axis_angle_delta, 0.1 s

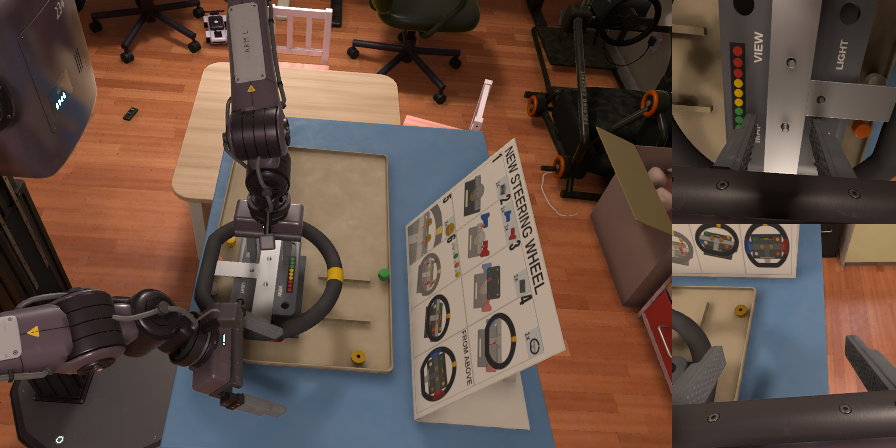R 477 -327 154, 75 10 -66, 13 -99 0, 110. L 442 -73 85, 0 0 -100, -100 0 0, 48. Base. Camera 520 -713 919, 3 66 -75, 100 4 8

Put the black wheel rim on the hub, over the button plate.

right position: 0.4 0.4 -0.1; rotation: -0.51 0.47 0.72 0.7; gripper: 7.0
left position: -0.1 0.0 0.5; rotation: 0.15 -0.64 -0.76 0.1; gripper: 4.8
base: 0.0 0.0 0.0
